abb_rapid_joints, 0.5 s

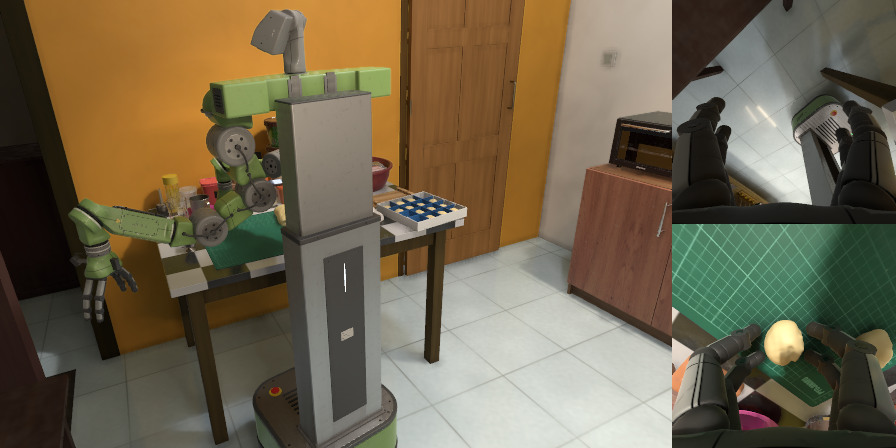R joints -23 53 3 33 145 108 40, 633 41 19, 0 0 -100, -63 78 0, 50, tips 18 -33 147, 18 33 147, -18 32 147, -18 -32 147. L joints 87 -20 73 63 68 -157 114, 103 589 93, 0 0 -100, 69 -72 0, 126, tips 18 74 147, 18 -74 147, -18 -74 147, -18 74 147. Torso joints 648. Base. Camera -1162 665 754, 77 -50 -39, -56 -83 -4
T_ROB_R: MoveAbsJ [-23.4,53.5,2.9,33.1,145.1,108.3,39.8], vmax, fine, tool0;
T_ROB_R: g_MoveTo 50.3;
T_ROB_R: Set_thumb [18.0,-33.4,147.0];
T_ROB_R: Set_index [18.4,32.9,147.2];
T_ROB_R: Set_middle [-18.4,32.3,147.0];
T_ROB_R: Set_ring [-18.4,-32.3,146.9];
T_ROB_L: MoveAbsJ [86.9,-19.5,72.6,63.1,67.6,-156.7,114.5], vmax, fine, tool0;
T_ROB_L: g_MoveTo 126.1;
T_ROB_L: Set_thumb [18.4,74.0,146.6];
T_ROB_L: Set_index [18.4,-74.1,146.5];
T_ROB_L: Set_middle [-18.4,-74.1,146.5];
T_ROB_L: Set_ring [-18.4,74.1,146.5];
Set_torso [647.9];
Set_base [0.0,0.0,0.0];

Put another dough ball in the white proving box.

T_ROB_R: MoveAbsJ [-23.4,53.9,2.3,32.7,145.5,107.4,40.3], vmax, fine, tool0;
T_ROB_R: g_MoveTo 22.2;
T_ROB_R: Set_thumb [18.0,-19.5,145.9];
T_ROB_R: Set_index [18.4,16.7,145.1];
T_ROB_R: Set_middle [-18.4,17.1,145.1];
T_ROB_R: Set_ring [-18.4,-17.2,145.1];
